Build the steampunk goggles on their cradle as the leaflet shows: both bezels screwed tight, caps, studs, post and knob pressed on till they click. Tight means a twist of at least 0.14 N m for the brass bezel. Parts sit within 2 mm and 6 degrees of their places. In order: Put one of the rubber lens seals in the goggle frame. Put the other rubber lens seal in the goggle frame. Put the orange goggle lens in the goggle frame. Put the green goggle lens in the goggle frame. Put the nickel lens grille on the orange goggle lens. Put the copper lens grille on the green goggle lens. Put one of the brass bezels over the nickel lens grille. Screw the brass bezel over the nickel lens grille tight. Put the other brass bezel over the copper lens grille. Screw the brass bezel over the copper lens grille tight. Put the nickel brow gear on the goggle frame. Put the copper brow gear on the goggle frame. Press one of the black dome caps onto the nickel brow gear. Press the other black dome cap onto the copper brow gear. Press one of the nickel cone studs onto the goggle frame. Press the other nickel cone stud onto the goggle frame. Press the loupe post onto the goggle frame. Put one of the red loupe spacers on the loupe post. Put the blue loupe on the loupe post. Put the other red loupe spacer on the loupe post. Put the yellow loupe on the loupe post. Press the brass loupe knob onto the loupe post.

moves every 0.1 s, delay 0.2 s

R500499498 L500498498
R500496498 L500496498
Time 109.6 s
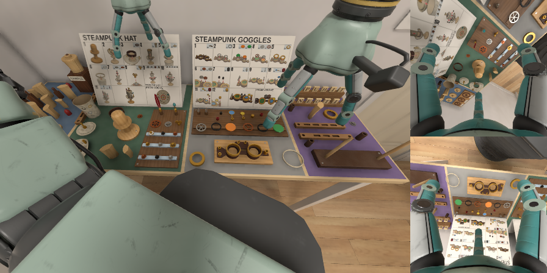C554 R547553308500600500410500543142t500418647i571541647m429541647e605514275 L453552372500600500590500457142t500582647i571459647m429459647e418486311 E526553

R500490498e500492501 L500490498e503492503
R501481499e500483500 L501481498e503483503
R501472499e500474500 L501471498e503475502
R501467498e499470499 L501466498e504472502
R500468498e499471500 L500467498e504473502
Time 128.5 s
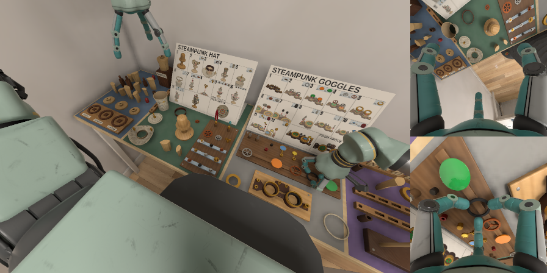C554 R605641305500600500400500496037t500473633i523513632m477513632e636564243 L453552372500600500590500457142t500582647i571459647m429459647e418486311 E526553

R448477485499500500500
R438488483
R434495481
R433498481
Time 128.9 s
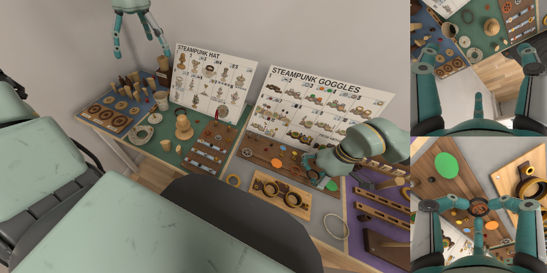C554 R596631302500600501400500496037t500473633i522513632m477513632e636560245 L453552372500600500590500457142t500582647i571459647m429459647e418486311 E526553

R435500481
R439501482
R450503484
R464507489
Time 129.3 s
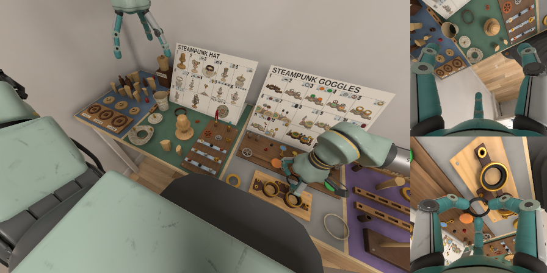C554 R575630296500600500400500496037t500473633i522513632m477513632e631562255 L453552372500600500590500457142t500582647i571459647m429459647e418486311 E526553

R478508492
R489506496
R496503497
hold
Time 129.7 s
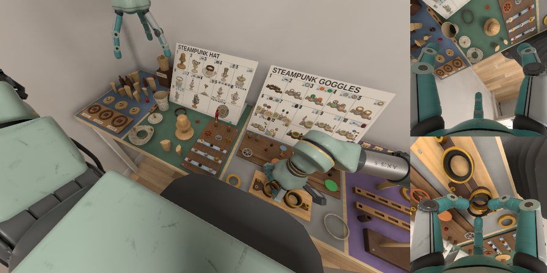C554 R561632292500600500400500496037t500473633i523513632m477513632e625567263 L453552372500600500590500457142t500582647i571459647m429459647e418486311 E526553

hold
hold
R501503500
R501507500
R501511500
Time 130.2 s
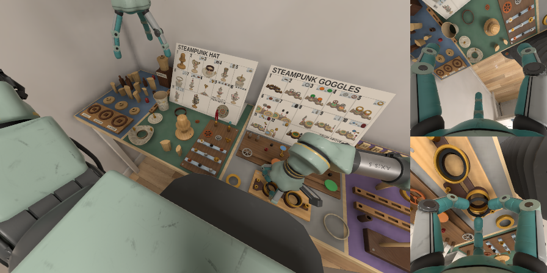C554 R560633292500600500400500496037t500473633i523514633m477513632e624568264 L453552372500600500590500457142t500582647i571459647m429459647e418486311 E526553

R501510500m506499498
R500507500
R500503499
hold
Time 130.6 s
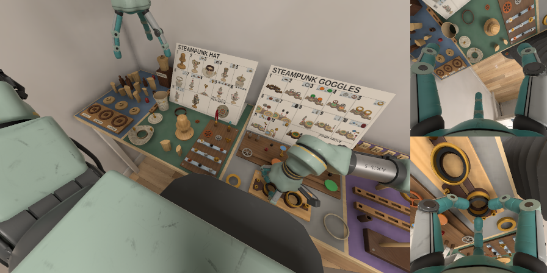C554 R560636292500600500400500496037t500473633i523514633m477513632e624570264 L453552372500600500590500457142t500582647i571459647m429459647e418486311 E526553

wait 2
Rt500502499i496498498m505499498
Rt500501499i498499499m502500499
Rt500499500i501500500m499500500
Rt500497500i502501500m498501500
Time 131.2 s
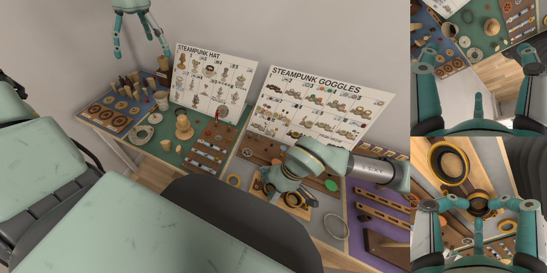C554 R560637292500600500400500496037t500473633i523514633m477513632e624570264 L453552372500600500590500457142t500582647i571459647m429459647e418486311 E526553

Rt500496500i503502500m496502500
Rt500496500i504502500
Rm497502500
hold
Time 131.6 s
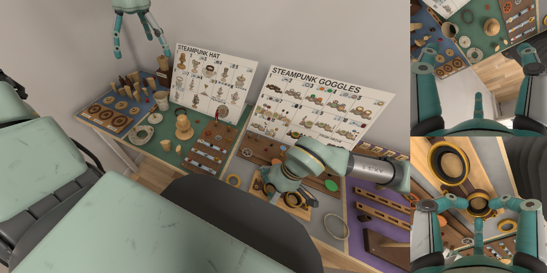C554 R560637292500600500400500496041t500471632i524514633m476514632e624570264 L453552372500600500590500457142t500582647i571459647m429459647e418486311 E526553

R500498499
R501492501
R503485505e501486503
R510483518
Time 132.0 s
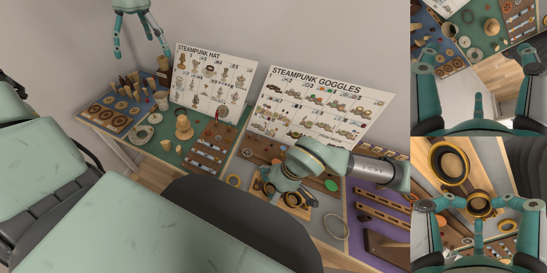C554 R560636292500600500400500496047t500468632i527516633m473516632e624570264 L453552372500600500590500457142t500582647i571459647m429459647e418486311 E526553

R518485532
R526491546
R530495554
R530502554
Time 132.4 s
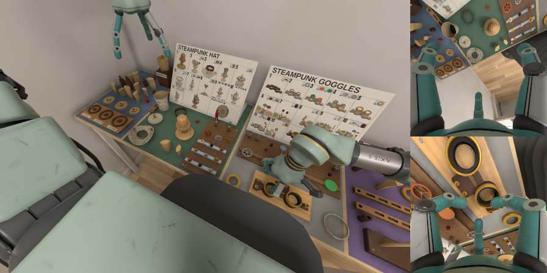C554 R563632299500600500400500496047t500468632i527516633m473516632e624566265 L453552372500600500590500457142t500582647i571459647m429459647e418486311 E526553

R527508548
R520515534
R512518519501501499500
R506514507
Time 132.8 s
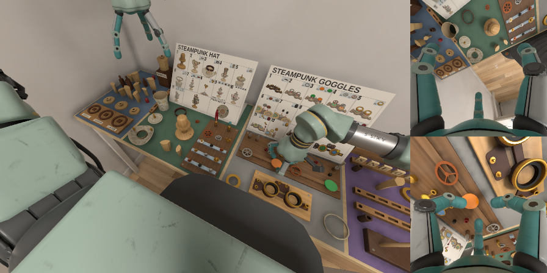C554 R572633316499600499400499496047t500468632i527516633m473516632e622564267 L453552372500600500590500457142t500582647i571459647m429459647e418486311 E526553

hold
R501502500501500500500
hold
R500499499
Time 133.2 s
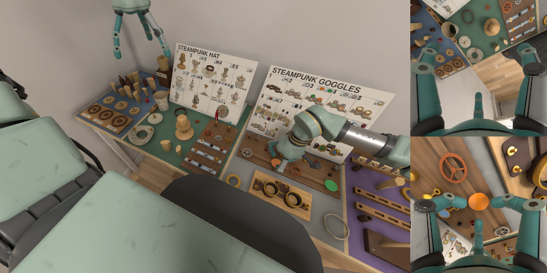C554 R574638320500600500400500496047t500468632i527516633m473516632e621566268 L453552372500600500590500457142t500582647i571459647m429459647e418486310 E526553

hold
R500502498
R500508499
R500513499
R499516499
